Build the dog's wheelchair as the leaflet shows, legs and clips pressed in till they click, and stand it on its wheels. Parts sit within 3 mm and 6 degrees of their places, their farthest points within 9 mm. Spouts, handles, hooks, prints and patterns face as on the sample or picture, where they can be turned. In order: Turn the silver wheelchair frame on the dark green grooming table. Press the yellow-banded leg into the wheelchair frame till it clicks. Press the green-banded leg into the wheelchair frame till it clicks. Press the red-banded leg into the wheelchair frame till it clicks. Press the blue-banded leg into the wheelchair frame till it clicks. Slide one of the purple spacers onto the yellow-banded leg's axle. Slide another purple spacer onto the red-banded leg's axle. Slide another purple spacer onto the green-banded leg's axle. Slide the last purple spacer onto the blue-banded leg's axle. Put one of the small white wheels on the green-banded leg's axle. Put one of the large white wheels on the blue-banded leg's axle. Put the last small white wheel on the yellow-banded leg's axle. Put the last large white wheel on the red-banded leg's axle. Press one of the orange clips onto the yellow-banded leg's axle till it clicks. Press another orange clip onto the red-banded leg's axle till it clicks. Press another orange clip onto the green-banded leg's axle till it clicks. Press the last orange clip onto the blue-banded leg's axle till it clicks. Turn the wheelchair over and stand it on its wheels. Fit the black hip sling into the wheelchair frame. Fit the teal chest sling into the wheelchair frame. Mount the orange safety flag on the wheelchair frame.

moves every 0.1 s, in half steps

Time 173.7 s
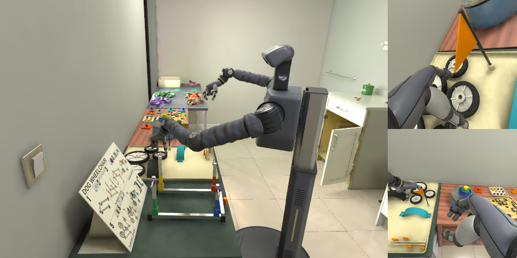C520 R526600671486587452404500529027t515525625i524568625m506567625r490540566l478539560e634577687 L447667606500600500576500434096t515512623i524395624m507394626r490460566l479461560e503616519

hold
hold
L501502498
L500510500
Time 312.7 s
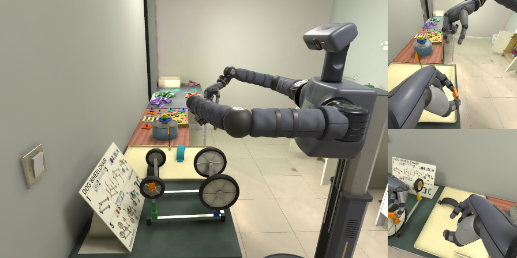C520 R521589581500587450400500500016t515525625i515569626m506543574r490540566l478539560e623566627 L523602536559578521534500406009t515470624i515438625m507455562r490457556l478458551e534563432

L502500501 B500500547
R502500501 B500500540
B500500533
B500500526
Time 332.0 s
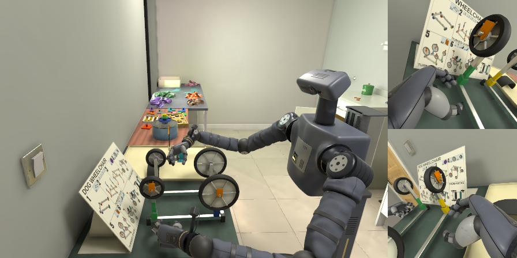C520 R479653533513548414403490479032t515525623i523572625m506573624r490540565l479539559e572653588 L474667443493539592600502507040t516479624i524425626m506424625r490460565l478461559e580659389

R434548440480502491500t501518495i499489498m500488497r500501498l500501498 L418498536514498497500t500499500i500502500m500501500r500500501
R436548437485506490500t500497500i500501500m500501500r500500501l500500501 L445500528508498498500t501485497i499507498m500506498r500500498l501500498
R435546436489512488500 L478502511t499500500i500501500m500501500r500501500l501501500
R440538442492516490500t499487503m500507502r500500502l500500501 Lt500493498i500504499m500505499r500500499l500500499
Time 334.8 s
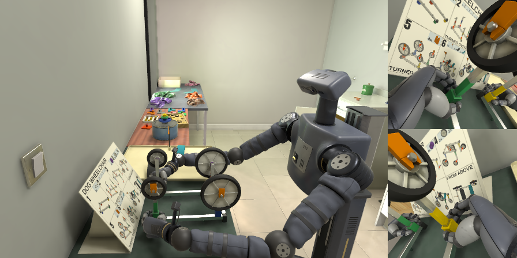C520 R457669502507532406400500492023t515522625i524560626m507561626r490540566l478540560e557654558 L461669457493532594600500508023t515477624i524437626m506440626r490460566l479461560e568657405

Ri500493499m500493499 Lt501486497i499507498m499506497r500500499l500500499
Ri500499499m500493499 Lt503473492i498513496m499511494r500500497l500500497
Rt500505499i500498499m499498499 Lt504464487i497516494m499516492l501500497
Rt501518496i498493497m499494496r500500498l501500498 Lm499516492r500500497
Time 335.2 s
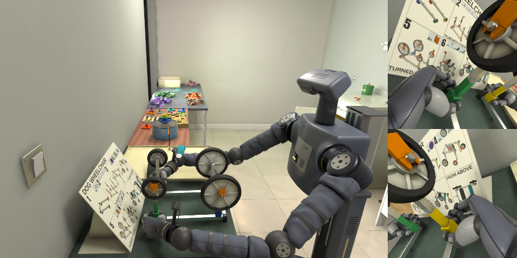C520 R457669502507532406400500492021t515521625i524558625m507557626r490540566l478540560e557654558 L461669457493532594600500508018t515474624i523441625m507441625r490460563l479461557e568657405

Rt502531491i497486495m498488493r500500497 Lr500500497l501499498
R500504500t504538486i496483493m498483491l501500497 L498500499i498514495m497517492l500500498
R500496500501500503500r500500497 L498492499499500504500r500500497l500500498
R502486501500500507500i497482492r500500497l500500498 L501482498500500507500m498517491r500500497l500500498
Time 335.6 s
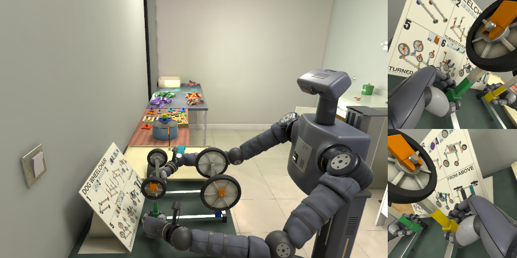C520 R457668502507532406400499492018t512524625i522557625m503557625r490540563l479540557e557654558 L461669457492533594600501508018t514474624i523440625m505441626r490460561l479460555e568657405

R504470501501500513500r500500497l500500498 L506462499499500512500
R509448501499502519500t508537486r500500497l500500498 L511442498498500521500i498515494r500499498l500499498
R512430503499502526500 L514426497499500526500
R512422503499500530500r500501497l500501498 L513418499499500530500
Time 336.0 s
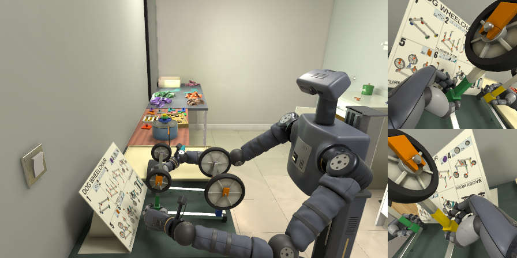C520 R459658502502532405402484493018t511523625i524556625m502556625r490540560l479540555e560657561 L463659457488532594599515508018t513474624i523441625m504441626r490459558l479459552e571658402

R511420505499500530500e509504516 L510416500497502532500r499499498l500499499
R512422503497502532500e508504513 L510422500497502532500
R512426503497502532500r499501498l500501498 L511424498499500533500
R512428503497502532500 L513426499500500532500t506466487r500498499
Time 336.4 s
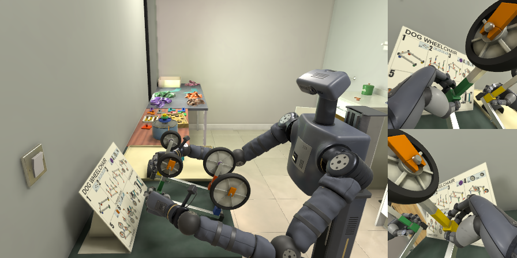C520 R461641502494530405408461494018t511523625i524556625m502556625r490541557l479541553e561658562 L465641457480530593592540506018t513474624i523441625m504441626r490458556l478458551e572659402

R512432503499502533500 L513430499499502530500
R511434505499502533500r500502499 L510434500497502532500
R511438505497502532500 L510436500499500533500
R511440505497502532500 L512440501499500533500
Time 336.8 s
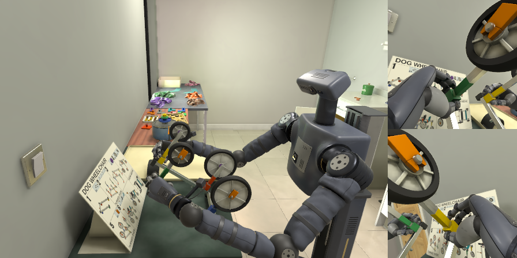C520 R464627502486526404421439495018t511523625i524556625m502556625r490543556l478542551e562659560 L467627458474526593579561505018t513474624i523441625m504441626r490457556l478458551e571659405

R512444503497502532500 L513444499499502533500
R512446503497502532500 L513446499500502532500
R512450503499502533500 L510450500500500532500e490496515
R511452505499502533500e492494497 L512452501499500533500
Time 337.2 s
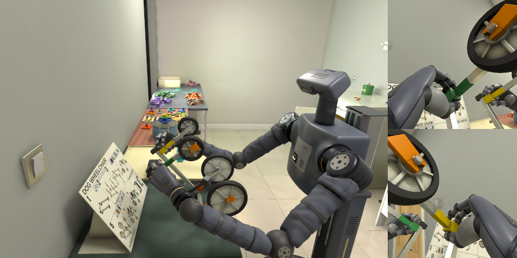C520 R466615503479520404439421497018t511523625i524556625m502556625r490543556l478542551e561659556 L469615458469520593561579503018t513474624i523441625m504441626r490457556l478458551e569659409

R514456505497500532500e492492504 L513458499497500532500
R513462506499502530500t509538485i496482492 L512464501499502530500
R512466503499502530500 L510470500500502532500
R512472503499502530500 L510476500500500532500
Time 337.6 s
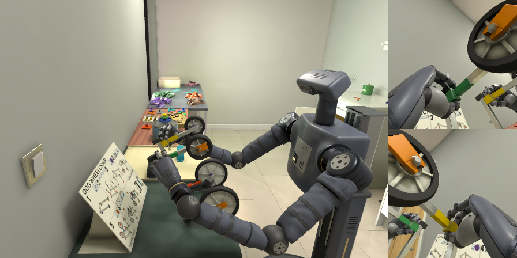C520 R469607503475513404460409498018t511522625i525554625m502555625r490543556l478542551e559658554 L472607458466513593540592502018t513474624i523441625m504441626r490457556l478458551e566658414

R511482502499502526500 L508484498499500526500
R509490504498500521500 L507490500499500519500
R505494503499500512500t510539485i494482491 L504494498500500510500
R501496503 L501498498
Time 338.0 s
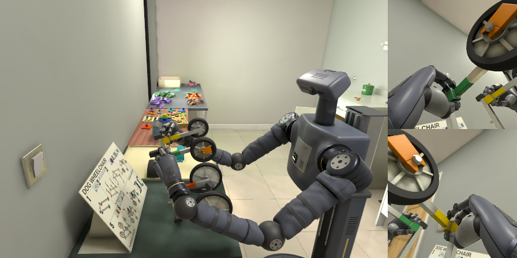C520 R471604503473508404474403499018t512522625i525555625m502555625r490543556l478542551e558658551 L473604458465509593526597501018t513474624i523441625m504441626r490457556l478458551e565657417

hold
Ri497482492m503485492
hold
hold
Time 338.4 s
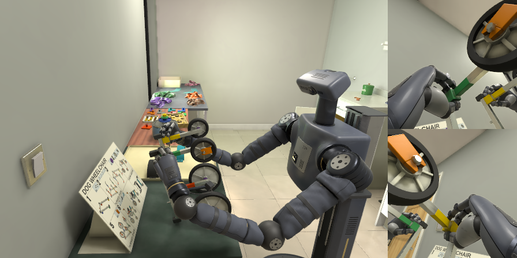C520 R471604503473508404475403499018t512522625i524555625m502555625r490543556l478542551e558658551 L473604458465509593525597501018t513474624i523441625m504441626r490457556l478458551e564657418

Ri495481491m503486492
R501498503
Ri494480490m501488493
Rt505539485m496492497
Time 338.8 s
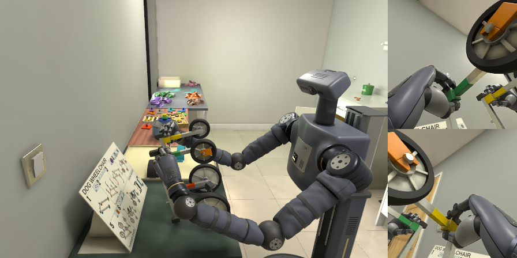C520 R471604503472508404474403499018t516522625i525555625m510555625r490543556l478542551e558658551 L473604458465508593525597501018t512474624i523441625m504441626r490457556l478458551e564657418

hold
Rm497490495
Rm498488494
hold
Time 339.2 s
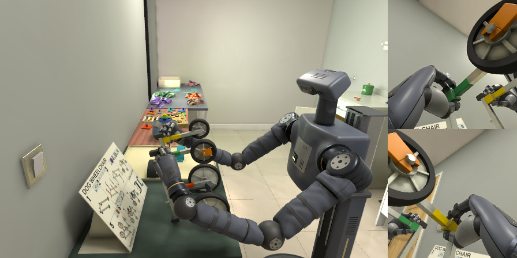C520 R471604503472508404474403499018t514523625i524555625m506556625r490543556l478542551e558658551 L473604458465508593525597501018t512474624i523441625m504441626r490457556l478458551e564657418

hold
Rm500487493 Lt508466487i498515494m501516492
hold
hold
Rm498489494
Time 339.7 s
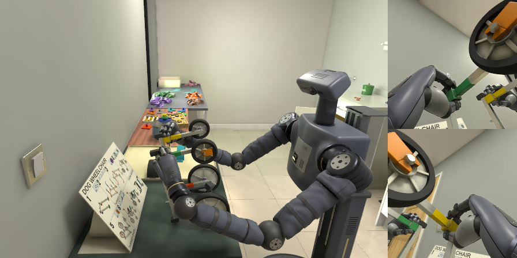C520 R471604503472508404474403499018t514523625i524555625m508556625r490543556l478542551e558658551 L473604458464508593526597501018t514474624i523441625m508441626r490457556l478458551e564657418

hold
hold
hold
Rt507535488i495482492m499490496
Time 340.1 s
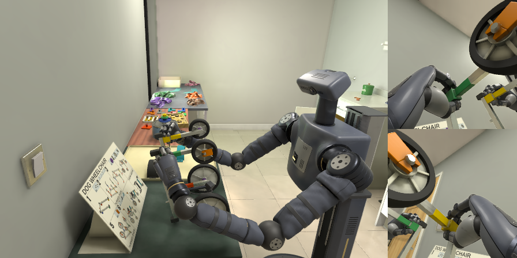C520 R471604503472508404474403499018t514523625i524555625m507556625r490543556l478542551e558658551 L473604458464508593526597501018t514474624i523441625m508441626r490457556l478458551e565657418

Rt507529491i496486494m499492497l500500499
Rt507531490m499491496
Rt507534488i502486494m499489494
Rt507537486i499483492m499487493
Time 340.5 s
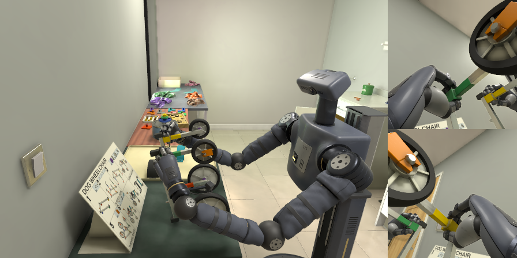C520 R471604503472508404475403499018t515523625i523556625m506557625r490543556l478542550e558658551 L473604458464508593526597501018t514474624i523441625m508441626r490457556l478458551e565657418

Rt507538485i498482491
R502500501i497481491 L503500499
R504500501t506537486i494481491m499488494e503500509 L504500498502500501500
R508500498501500503500t506531490i491483492m499492496e504502515 L507500497501500503500e506504487
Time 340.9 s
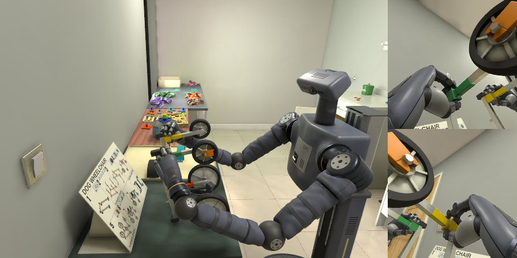C520 R472604503473508404475403499018t515523625i526556625m508557625r490543556l478542550e559658552 L474604458464508593525597502018t514474624i523441625m508441626r490457556l478458551e565658418

R512500496501500506500t506534488i492481491m498490495e506504516 L512500496501500506500e510506482
R515498496503500507500t506530490i497485493m498491496e507506514 L516502494501500506500e512510486
R518498495503500507500t507533488i501485494m499489495e508506513 L516502494501500506500e512510489
R517498497502500504500t507536486i497482492m499487494e508506513 L515502496501500506500e512508489
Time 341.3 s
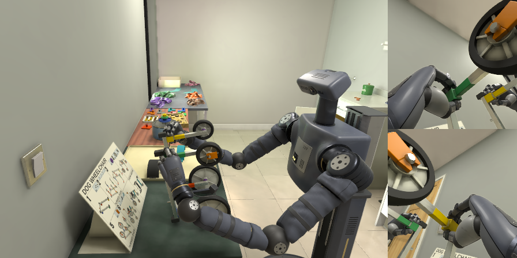C520 R475603502472508404480402498018t515524624i523556625m507557625r490543556l478542550e560659555 L477604457464506593520598502018t515474624i523441625m508441626r490457556l478458551e567659415

R511500498502500504500t506538486i497481492e507502514 L512502496502500504500e510506490
R507500497t503524493i498488495m499492496e504500512 L507504497t503478494i499509497m498510496e507504490
Rt500504499i501498499m499498499 Lt500496499i500502499m500502499
Rt501498500i503501500m500501500 Lt500502500i500499500m500499500
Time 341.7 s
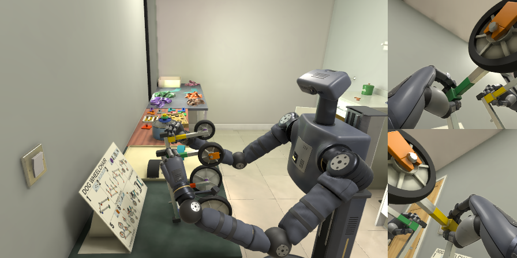C520 R476603502472508404481402497020t515523625i522558625m507558626r490543556l478542550e561659557 L479604457464504593519598503020t515474624i524439625m508439626r490457556l478458551e569660413

R501500498t500497500i501502500m500502500 Lt500503500i499498500m501498500
Rt500497500i500503500m500504500 Lt500504500i499498500m500497500
Rt500496500i500508500m500509500r500499501l500499501 Lt500505500i500494500m500493499r500501501l500501501
R501500503t500495500i501514500m499515500r500499502l500499503 L499500497500502500500t500505500i500489499m499487498r500501502l500502504
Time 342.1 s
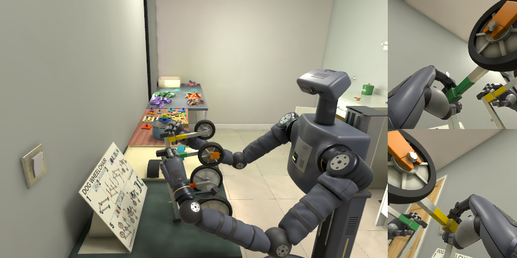C520 R476603502472508404481402497030t515519625i522564626m507565625r490543556l478541551e561659557 L479605457464504593519598503030t515479624i523435625m508434626r490457556l478459552e569660413

R502502508499496502500t500499500i501511500m499511500r500498506l501498506 L502500489501504503500t500502500i500491500m499487498r500502506l500501503
R500504517497492501500t500503500r500499504l501500504 L504498481501506503500t500499500i500495500m498490499r500501504l501502503
R499506526494490501500r500498506l501500502 L504500469499510502500m498497500r500501507l501501504
R500508532494488501500r500499505l500500502 L505502465499512502500m499501500r500501505l501501504
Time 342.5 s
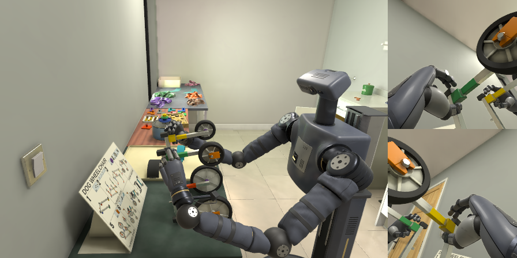C520 R477604506478505403482402499038t515520625i523572626m507573625r490541563l478540556e560658557 L480605451470504595518598501039t515479624i523428625m506423624r490459563l479461557e568659411

R500508524497490501500 L503500471500510500500m500504501r500501503l500499503
R501506516495494489500t500501500 L502500482502506489500m500504501r500500502l500500502
R501502506491498460500m500499500r500500501l500500502 L502500494512502462500
R502500501488502436500 L500500500517498436500e544524457
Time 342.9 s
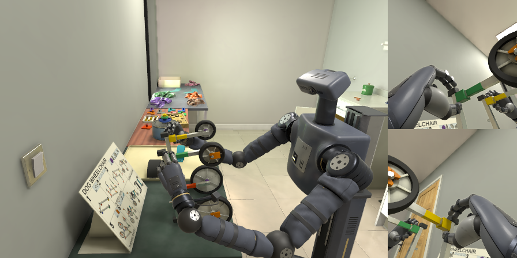C520 R477606509482504402462407503036t515521625i523572626m506573625r490540566l478540558e562659560 L480605448474504596537593506037t515479624i523428625m506427625r490460566l478461560e569659407

R503498499488504429500e538510572 L502498501518496430500
R503498499488504429500l501500501 L503498499518496430500
R500500500487502431500 L502500501518498430500
R500500500487502438500l501499501e510422620 L499500502518498438500e524428383
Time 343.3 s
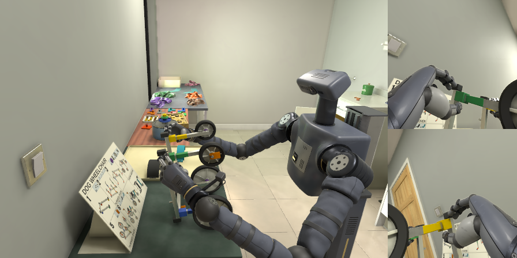C520 R477605509483505402421440511036t515521625i523572626m506572625r490540566l479540559e569657579 L480605449474505596578560518037t515479624i523428625m506427625r490460566l478461560e578657389

R500498500490502454500 L500500500513498456500
R501500503493502468500 L502500497509498470500
R499500502495502472500 L500498500508498474500
R500498500495500475500 L497498501507498476500e501424452
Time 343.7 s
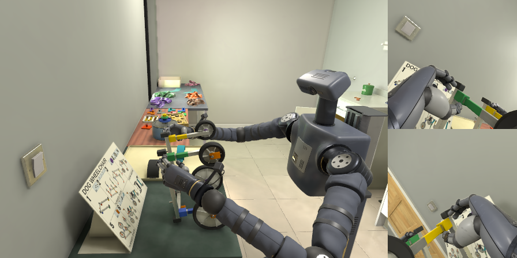C520 R477605509482504402409462515036t515521625i523572626m506572625r490540566l479539560e569638597 L480605449473504596590538523037t515479624i523428625m506427625r490460566l478461560e580640372

R501498498497500476500 L500498500504500476500
R501500498497500476500 L502500501505500475500
R499502504495502475500e495396525 L500500500507500476500
R501504503495502475500 L499502497506500477500
